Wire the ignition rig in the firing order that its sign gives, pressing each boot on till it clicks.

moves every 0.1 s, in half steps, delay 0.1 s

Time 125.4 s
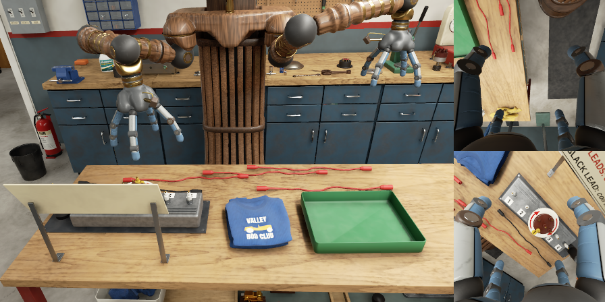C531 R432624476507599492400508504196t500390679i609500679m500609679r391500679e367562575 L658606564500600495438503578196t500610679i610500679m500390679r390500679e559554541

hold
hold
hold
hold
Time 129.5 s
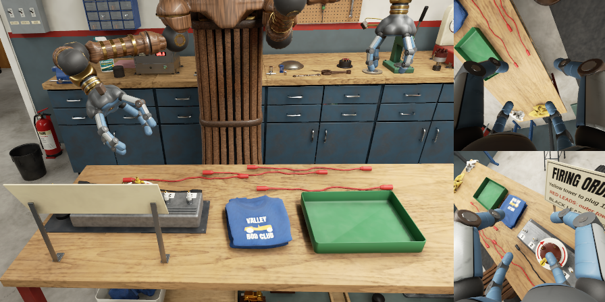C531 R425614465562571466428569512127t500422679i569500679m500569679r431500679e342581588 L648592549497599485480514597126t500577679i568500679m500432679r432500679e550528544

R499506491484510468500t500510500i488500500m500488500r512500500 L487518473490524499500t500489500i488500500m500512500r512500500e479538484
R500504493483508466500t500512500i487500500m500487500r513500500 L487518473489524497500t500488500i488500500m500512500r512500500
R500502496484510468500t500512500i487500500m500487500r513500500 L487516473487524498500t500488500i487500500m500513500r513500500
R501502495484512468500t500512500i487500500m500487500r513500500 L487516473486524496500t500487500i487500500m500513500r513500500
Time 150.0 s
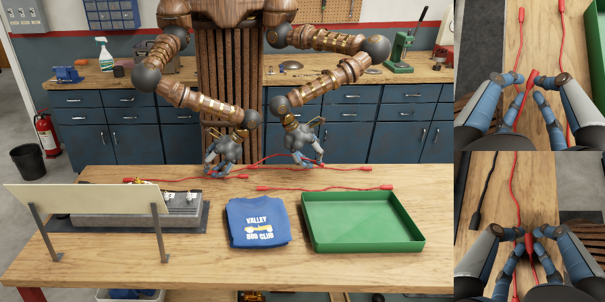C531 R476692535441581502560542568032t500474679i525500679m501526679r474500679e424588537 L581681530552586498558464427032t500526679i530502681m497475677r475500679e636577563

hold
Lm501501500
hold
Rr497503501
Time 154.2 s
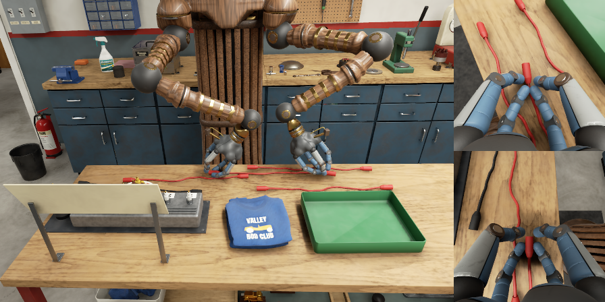C531 R476692535441581502560542568032t500474679i525500679m500526679r474500679e424588536 L589692526551581471515458410011t500526679i529502681m507495672r494507673e638574565

Lm493488507r491493505
Lm493487505r487493504
Rm499500500 Lm494487503r488494503
Rm500500499 Lm499488502r488498503
hold
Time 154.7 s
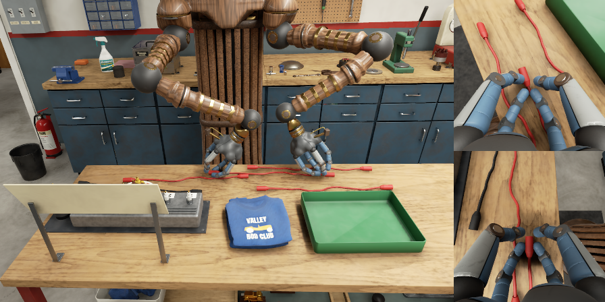C531 R476692535441581502560542568032t500474679i525500679m500526679r474500679e424588536 L590692526551581471515458410022t500526679i529502681m500484677r484501676e638574566

Lm500494502
Rm499500500
hold
hold
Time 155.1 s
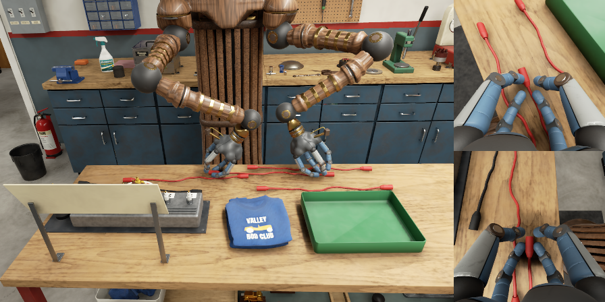C531 R476692535441581502560542568032t500474679i525500679m500526678r474500679e424588536 L590692526551581471514458410031t500526679i529502681m500476679r478500678e638574566

hold
Rm499499501 L496480505
L490458506501502502500e492470493
L476452514503502505500r499500500
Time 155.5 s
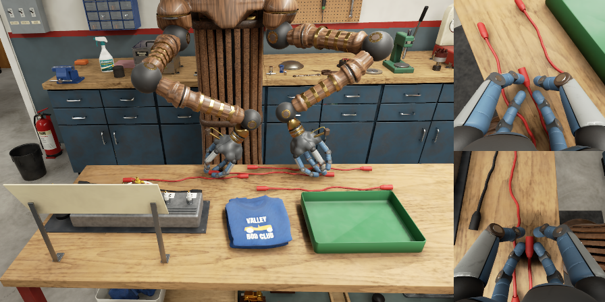C531 R476692535441581502560542568032t500474679i525500679m500526679r475500679e424588537 L589690526551581471514458410031t500526679i529502681m500475679r476500679e638573566

Rm499500500 L465458520505500509500
L465470520505498509500
L474478515504498507500
L485490511
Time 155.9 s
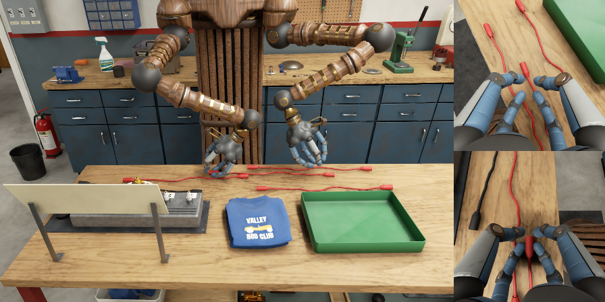C531 R476692535441581502560542568032t500474679i525500679m500525679r474500679e424588537 L583681530546584473516462409031t500526679i529502681m500475679r476500679e639567567

L496498505501500502500
hold
hold
Rm499500499 L506506499499494498500
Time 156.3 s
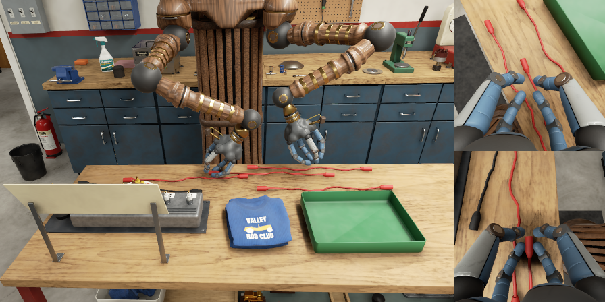C531 R476692535441581502560542568032t500474679i525500679m500526679r474500679e424588537 L582680531544586474517463409031t500526679i529502681m500475679r476500679e639566567

L514510497500488496500
L524516493499480494500
L529518490499476494500
L534522487499472494500
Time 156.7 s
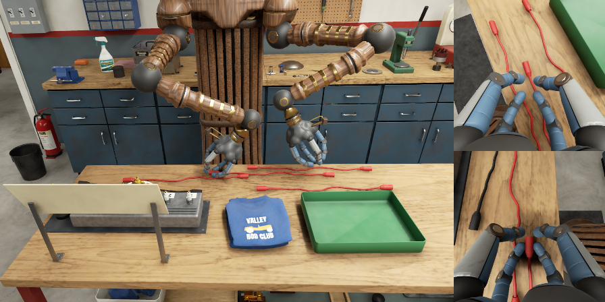C531 R476692535441581502560542568032t500474679i525500679m500526679r474500679e424588537 L585682529549584478524462411031t500526679i529502681m500475679r476500679e639568566

L536524486498470492500
Rm498500500 L532526488496472493500
L527530491497478495500
Rr497503501 L518530495498488497500
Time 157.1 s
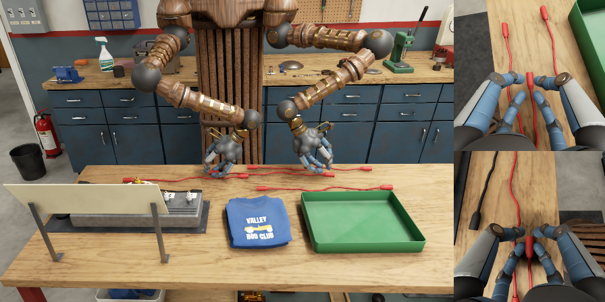C531 R476692535441581502560542568032t500474679i525500679m500526678r474500679e424588537 L593687526556582488541460418031t500526679i529502681m500475679r476500679e638574566

L509528499
L504518502
hold
Rm499499501
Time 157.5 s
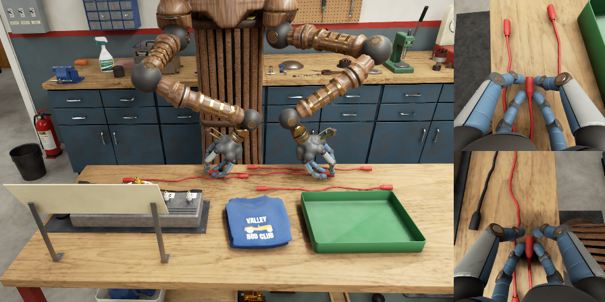C531 R476692535441581502560542568032t500474679i525500679m500526679r474500679e424588537 L596692526558581491545458421031t500526679i529502681m500475679r476500679e638578565

hold
hold
hold
Rm499500500 L498500501
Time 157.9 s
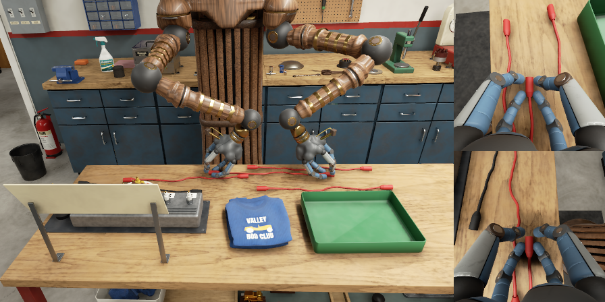C531 R476692535441581502560542568031t500474679i525500679m500525679r474500679e424588537 L596692526558581490545458421031t500526679i529502681m500475679r476500679e638578565

L501500502500502500500
L501500502
Rm499501500
hold
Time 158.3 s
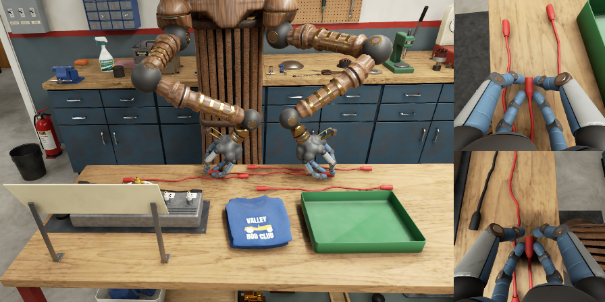C531 R476692535441581503560542568031t500474679i525500679m500525679r474500679e424588537 L596692525558581490544459420031t500526679i529502681m500475679r476500679e638578566

hold
Rm499501500 Lm500513497r513500497
Lm500516494r516500494
Lm500517493r517500493
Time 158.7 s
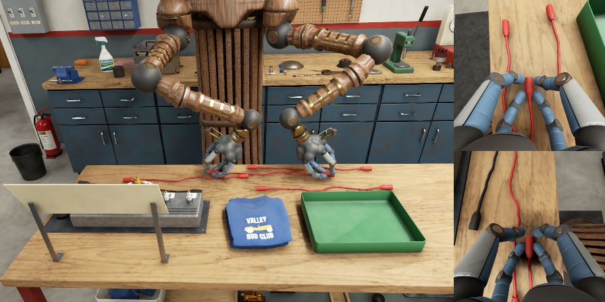C531 R476692535441581502560542568032t500474679i525500679m500526679r474500679e424588537 L596692525558581490544458420029t500526679i529502681m500477679r478500679e638578566

Rm499500500 Lm496516491r516496491
Lm494513493r513494493
hold
Lm492511494r511492494
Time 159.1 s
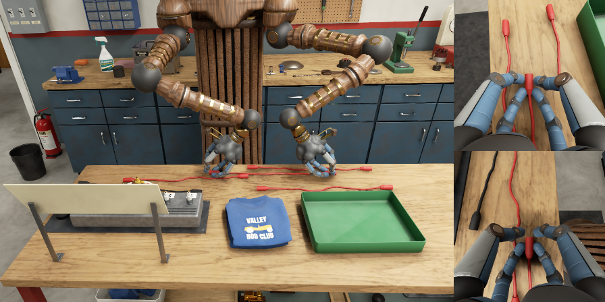C531 R476692535441581502560542568032t500474679i525500679m500526679r474500679e424588537 L596692525558581490544459420022t500526679i529502681m505484677r485505677e638578566

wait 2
Lm494518490r518494490
Lm493518490r518493490
Lm493517491
Lm490514492r514490492
hold
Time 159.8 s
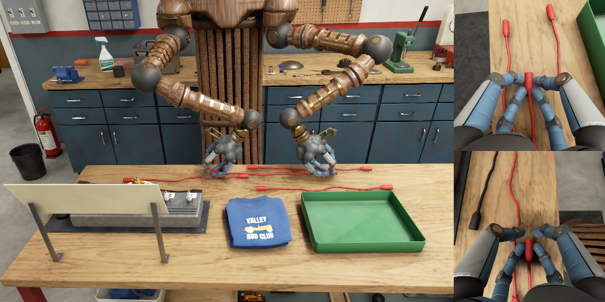C531 R476692535441581502560542568032t500474679i525500679m500526679r474500679e424588537 L596692525558581490544458420019t500526679i529502681m508487676r488508675e638578566

hold
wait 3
R501482502
R504462502501500497500
R517454502500500493500m501500500r499501500
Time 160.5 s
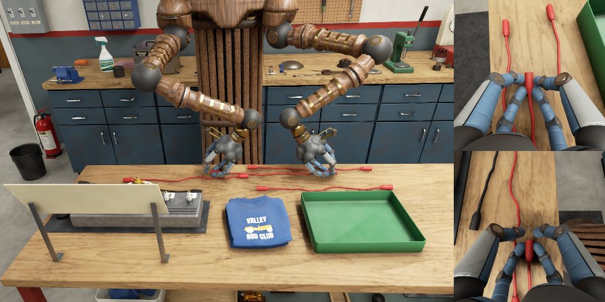C531 R476690535441581502560542568032t500474679i525500679m499526679r473502679e424587536 L596692525558581490544459420020t500526679i529502681m507487676r488507676e638578566

R530456504501500490500r501499500 L499500503
R532466503499500491500r502498499e502488499
R523476503499500491500r502498499e506488499
R511488503e502498499 Le483506487
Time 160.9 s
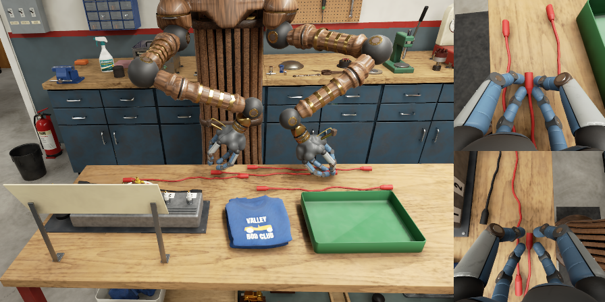C531 R482681534447585502563538568032t500474679i525500679m500526679r472502680e423582536 L596692525558581490544458420019t500526679i529502681m507487676r488507676e638578566

Rr501499500
hold
R499504503
hold
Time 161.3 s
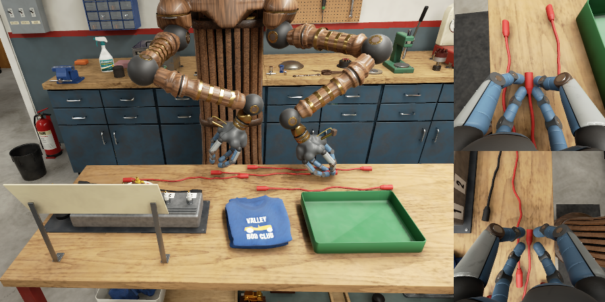C531 R483680534449586502563536568032t500474679i525500679m500526679r474500679e423581536 L596692525558581490544458420019t500526679i529502681m507487676r488507676e638577565

hold
R502514503500502504500
R504528502501506509500
R504540502500508512500
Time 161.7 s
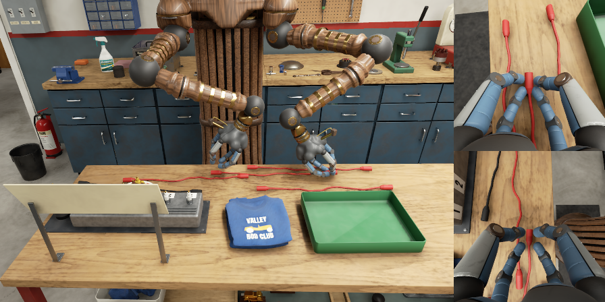C531 R484681535447585503563537568032t500474679i525500679m500526679r474500679e424581536 L596692525558581490544458420019t500526679i529502681m507487676r488507676e638577565

R501544502499508510500
R498544504499506505500
R495536503499502503500e513526502
R495520503e512510500
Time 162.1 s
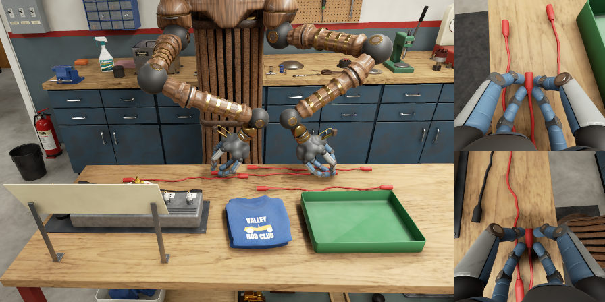C531 R484690534442581506564542564032t500474679i525500679m500526679r474500679e430589536 L596692525558581490544459420019t500526679i529502681m507487676r488507676e638577565

R498506504e503508501
Re503508501
hold
Rr500501500
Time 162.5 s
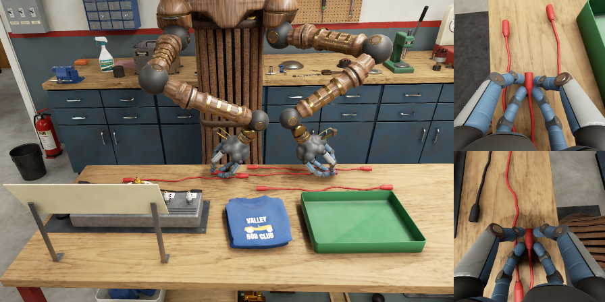C531 R484692534441581506564542564032t500474679i525500679m500526679r474499679e431589536 L596692525558581490544458420019t500526679i529502681m507487676r488507676e638577565

hold
Rm500490500r510501500
Rm500485495r516501495
Rm500483493r517500493
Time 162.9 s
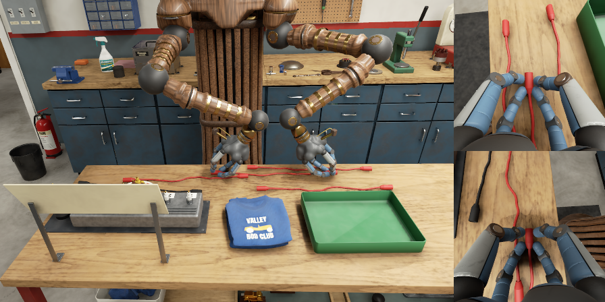C531 R484692534442581506564542564029t500474679i525500679m501522680r478500680e431589536 L596692525558581490544459420020t500526679i529502681m507487676r488507676e638577565

Rm498480488r521502488
Rr520506488
Rr520511487
Rr520514486
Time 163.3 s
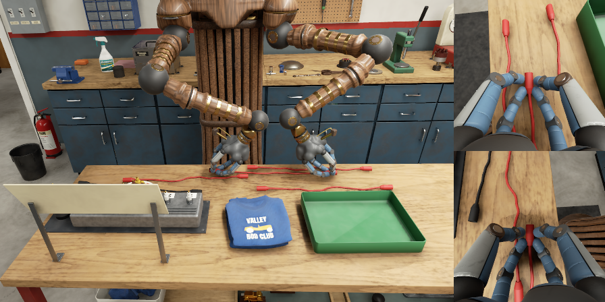C531 R484692534442581506564542564022t500475679i525500679m507516676r487494675e431589536 L596692525558581490544459420020t500526679i529502681m507487676r488507676e638577565

Rr519514486
Rr519514486
hold
hold
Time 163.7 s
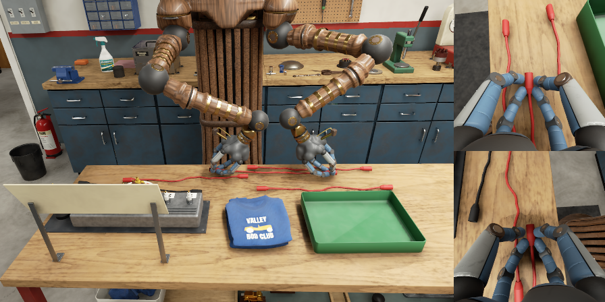C531 R484692534442581506564542564023t500475679i526500679m510517677r491496673e431589536 L596692525558581490544459420020t500526679i529502681m507487676r488507676e638577565

Rm484490499r510507498
Rr510510498
Rr510513498
Rm489487495r510515497
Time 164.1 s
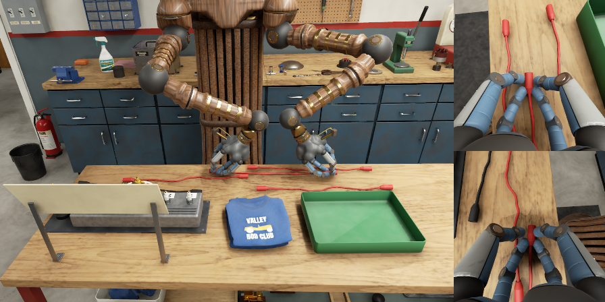C531 R484692534441581506564542564028t500475679i526500679m504522682r489497677e431589536 L596692525558581490544459420020t500526679i529502681m507487676r488507676e638577565

Rm488487496r510516497
Rr512515495
hold
hold
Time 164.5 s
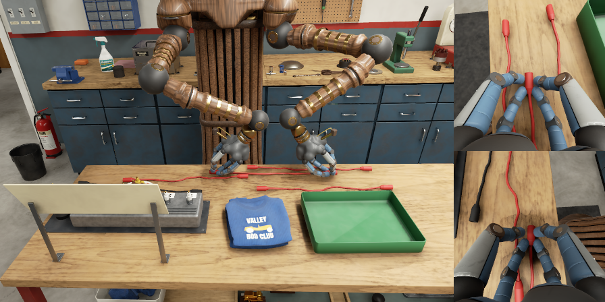C531 R484691534441581506564542564028t500474679i526500679m504522684r486500682e431589536 L596692525558581490544459420020t500526679i529502681m507487676r488507676e638577565

hold
Rm496480490r508500495
Rm495479490
Rm495480490r507502495
Rm495486493r507506496
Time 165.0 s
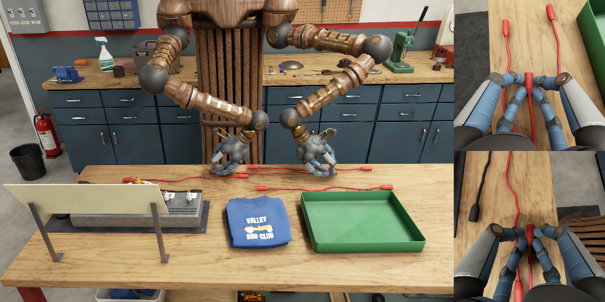C531 R484692534441581506564542564023t500474679i526500679m504517682r486494681e431589536 L596692525558581490544459420020t500526679i529502681m507487676r487507676e638577565

Rr508507495
Rr509506495
hold
hold
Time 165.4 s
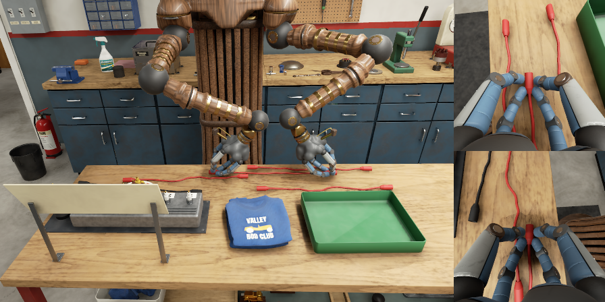C531 R484692534442581506564542564022t500474679i526500679m504516682r485494680e431589536 L596692525558581490544459420020t500526679i529502681m507487676r487507676e638577565

hold
Rm496482490r519507489
Rm495481489r520508488
Rr518508489
Rm492482490r513509492
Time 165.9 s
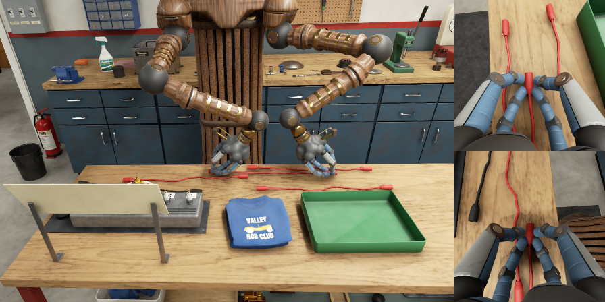C531 R484692534442581506564541564021t500474679i526500679m507515681r490493678e431589536 L596692525558581490544459420020t500526679i529502681m507487676r487507676e638577565

Rr512510493
Rr511510494
hold
hold
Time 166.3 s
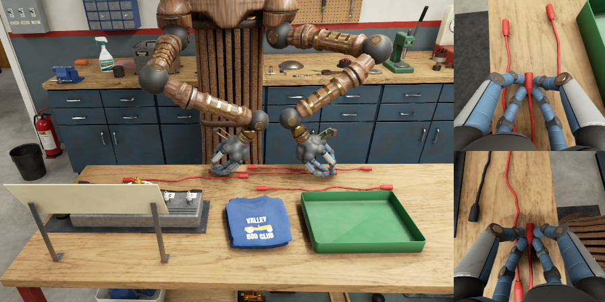C531 R484692534442581506564541564021t500475679i526500679m507515681r489493678e431589536 L596692525558581490544459420020t500526679i529502681m507487676r487507676e638577565

hold
R491484501499500498500 L496482500500498500500
R482464501496502498500 L487462498497496502500
R467452498491508492500 L471448494492492509500
R451448496486512487500 L456444491488488516500
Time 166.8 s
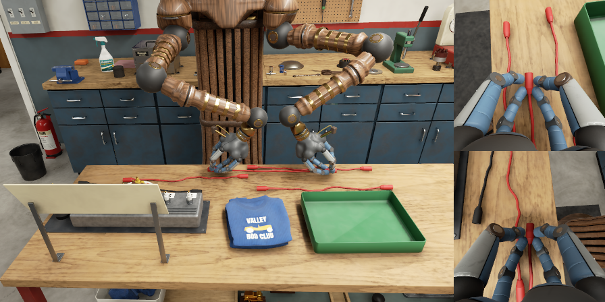C531 R482688534443582505565541564021t500475679i526500679m507515681r489493678e428586536 L595688525557582490546458421020t500526679i529502681m507487676r487507676e638575566

R432450490484514484500 L437442483486484520500
R420454488483516482500e383460525 L423444478485482522500e483500482
R416458486482518480500e379458535 L415446477483482523500
R419458487482518480500 L413448476483482523500
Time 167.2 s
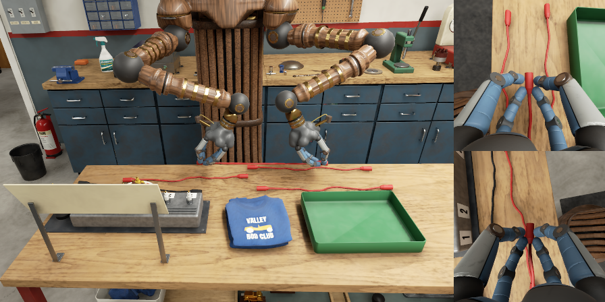C531 R470678532453588500576540552021t500475679i526500679m507515681r489493678e406577540 L582676521546588488560459431020t500526679i529502681m507487676r487507676e639572567

R421458487483516482500 L411450477483482523500
R423462486483516482500 L409454478483482523500
R425466485483516482500 L407458479483484523500
R425470485483516482500e403484567 L406462478483484523500e459520461
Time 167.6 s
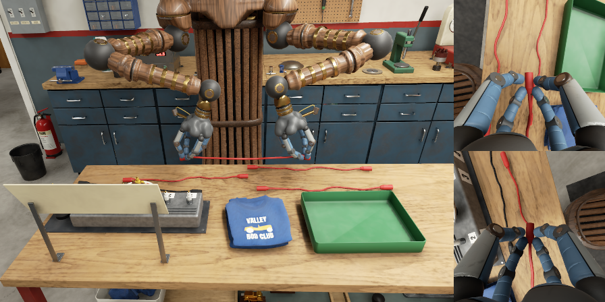C531 R453669528466594493587534536021t500475679i526500679m507515681r489492678e379569552 L562665516533593482575463446020t500526679i529502681m507487676r488507676e636573563

R426474487483516482500e414488570 L406464478485484522500e456518456
R426476487484514484500 L407466479484484521500e450522457
R428478486484514484500 L407470479484484521500e448526458
R429478485484514484500 L406472478485486522500e447524459
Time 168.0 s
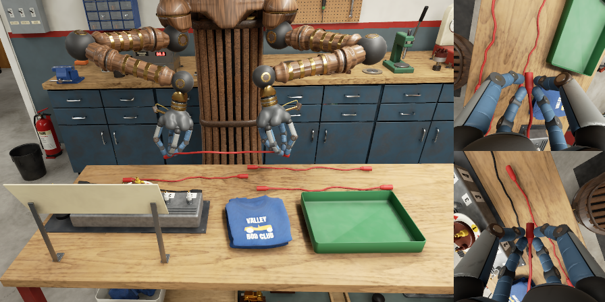C531 R437663525477596484594526522021t500475679i526500679m507515681r490492678e358564570 L541657511520595475587471460020t500526679i529502681m507487676r488507676e628575556

R429480485484514484500 L405476479485486522500
R429482485484514484500 L406476480486486520500
R434484485484514484500 L406478480486486520500
R434488485484514484500e459522570 L404480481484486521500
